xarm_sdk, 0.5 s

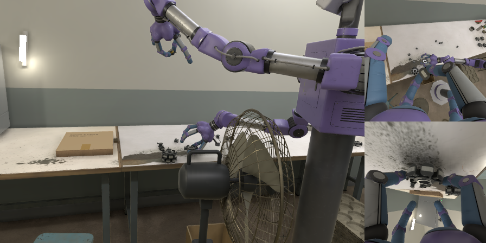R 627 -397 829, 77 -3 -64, 42 78 46, 105, tips 0 -74 179, 60 9 179, 0 51 178, -51 0 178. L 697 -171 1350, -9 -70 -71, -52 -57 63, 12, tips 0 16 177, 116 0 177, 0 -16 177, -116 0 177. Camera 418 1075 1342, 16 -96 -25, -98 -18 5
right.set_servo_cartesian([626.7, -396.7, 829.2, 144.0, 37.9, 127.6])
right.set_gripper_position(456)
right.move_thumb(0.0, -73.8, 179.1)
right.move_index(60.2, 9.1, 178.5)
right.move_middle(0.0, 50.7, 177.8)
right.move_ring(-51.1, -0.1, 177.7)
left.set_servo_cartesian([696.8, -170.8, 1349.9, 138.2, -18.6, -26.6])
left.set_gripper_position(52)
left.move_thumb(0.0, 15.6, 177.0)
left.move_index(115.6, 0.0, 176.7)
left.move_middle(0.3, -16.0, 176.8)
left.move_ring(-115.7, 0.0, 176.7)

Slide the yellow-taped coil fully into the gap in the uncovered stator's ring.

right.set_servo_cartesian([626.3, -396.7, 812.2, 144.5, 38.0, 127.4])
right.set_gripper_position(393)
right.move_thumb(0.0, -67.9, 179.1)
right.move_index(55.1, 2.3, 177.8)
right.move_middle(0.0, 54.0, 178.5)
right.move_ring(-54.5, -0.2, 178.3)
left.set_servo_cartesian([696.4, -170.9, 1350.3, 138.3, -18.6, -26.8])
left.set_gripper_position(2)
left.move_thumb(-1.0, -10.2, 159.1)
left.move_index(115.7, 0.0, 176.6)
left.move_middle(-1.0, 18.0, 151.8)
left.move_ring(-115.8, 0.0, 176.6)
